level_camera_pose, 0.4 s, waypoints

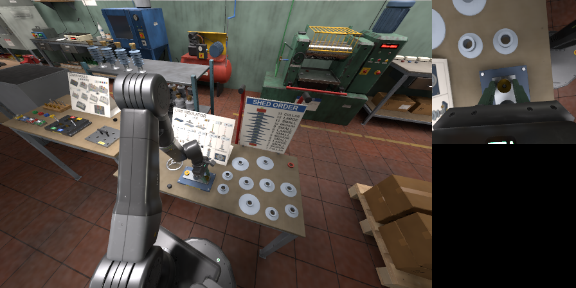R -55 718 448, 24 97 -9, -34 0 -94, 38. Base. Head -62 45. Camera 763, 0 71 71, 100 0 0
R486680362524597491466500406038 B500500500 E500500

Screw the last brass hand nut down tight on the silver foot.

R486680362513599505532500405038
